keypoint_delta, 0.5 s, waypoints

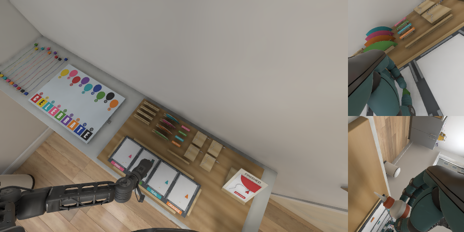R 224 752 -284, -54 33 78, -77 19 -61, 27, tips 15 25 124, 24 67 125, 6 68 125, -11 43 55. L -140 839 11, 0 100 1, -51 1 -86, 5, tips 17 -32 106, 18 -61 108, 7 -44 69, -10 -41 61. Base. Head 3 69. Camera 874, 0 93 36, 100 0 0

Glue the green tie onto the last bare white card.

R500500500489502491512497509t501508498i499496499m500496499r500500500 L492507499501500503497500495t500499499i500502499m500500500r500500500 B500500500 E499500
